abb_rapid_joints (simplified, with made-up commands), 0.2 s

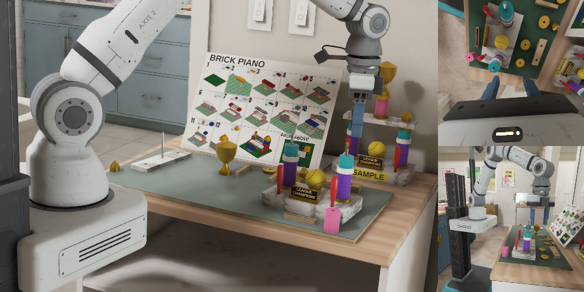R joints 32 36 83 0 60 33, 577 -320 185, 1 0 -100, 90 43 1, 51. Torso joints 485. Base. Camera -814 -917 568, 79 54 -28, 57 -82 5
MoveAbsJ [31.8,36.0,83.4,0.3,60.3,32.6], v10, fine, tool0;
g_MoveTo 51.2;
Set_torso [485.5];
Set_base [0.0,0.0,0.0];

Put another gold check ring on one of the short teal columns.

MoveAbsJ [30.7,39.5,80.5,0.4,59.8,23.8], v150, fine, tool0;
Set_base [0.1,0.0,0.0];
